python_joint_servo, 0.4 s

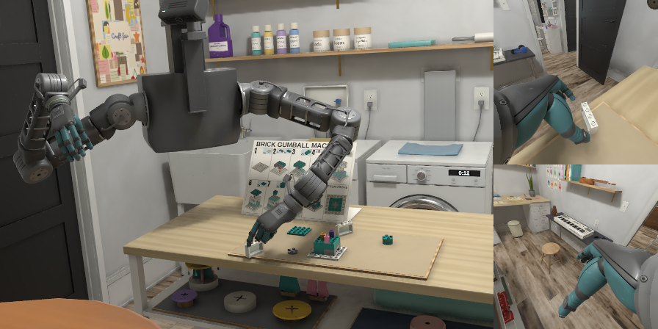R joints -12 60 52 135 83 -94 48, 380 -383 393, 11 41 -91, 97 -26 0, 96, tips 15 -12 123, 21 106 124, 4 106 125, -13 107 122. L joints 66 48 -94 96 120 -47 -30, 422 88 66, -48 -21 -85, -41 91 0, 51, tips 15 -2 125, 15 -92 126, 7 -44 74, -10 -40 66. Torso joints 437. Base. Camera 1935 -416 645, -93 29 -21, 31 95 -7
right.servo_j([-0.213, 1.051, 0.900, 2.363, 1.441, -1.633, 0.842])
right.gripper.move(0.096)
right.move_thumb(0.015, -0.012, 0.123)
right.move_index(0.021, 0.106, 0.124)
right.move_middle(0.004, 0.106, 0.125)
right.move_ring(-0.013, 0.107, 0.122)
left.servo_j([1.153, 0.841, -1.642, 1.677, 2.089, -0.819, -0.523])
left.gripper.move(0.051)
left.move_thumb(0.015, -0.002, 0.125)
left.move_index(0.015, -0.092, 0.126)
left.move_middle(0.007, -0.044, 0.074)
left.move_ring(-0.010, -0.040, 0.066)
torso.move(0.437)
base.move(0.000, 0.000, 0.000)

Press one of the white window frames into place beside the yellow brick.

right.servo_j([-0.211, 1.054, 0.900, 2.362, 1.444, -1.634, 0.844])
left.servo_j([1.158, 0.846, -1.691, 1.712, 2.079, -0.750, -0.519])
left.move_thumb(0.015, -0.002, 0.124)
left.move_middle(0.007, -0.043, 0.074)
torso.move(0.436)
